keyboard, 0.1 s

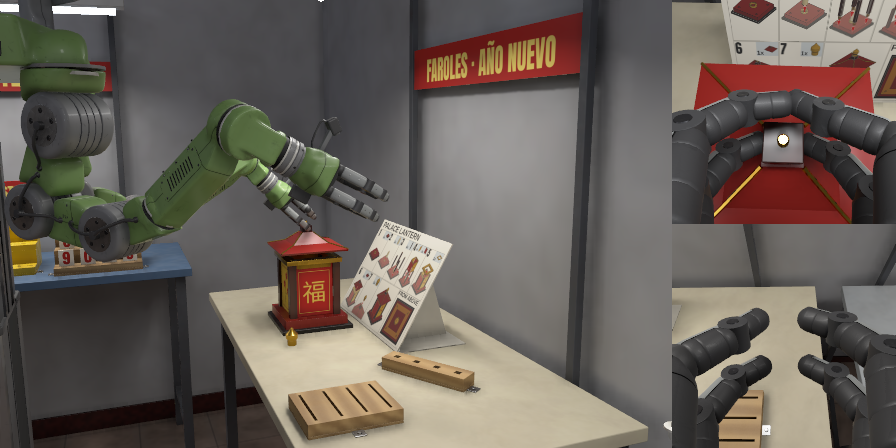R 58 141 1038, 81 50 30, 35 0 -94, 18, tips 18 -17 147, 18 17 146, -18 17 146, -18 -17 147. L -79 287 1755, 68 70 22, 31 0 -95, 0, tips 18 7 137, 18 -2 134, -18 -18 145, -18 18 145. Base. Camera 576, 0 17 99, 100 2 0

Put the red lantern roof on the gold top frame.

L> a1 f2 thumb 0 5 4 index 0 -6 7 middle 0 -4 9 ring 0 5 9
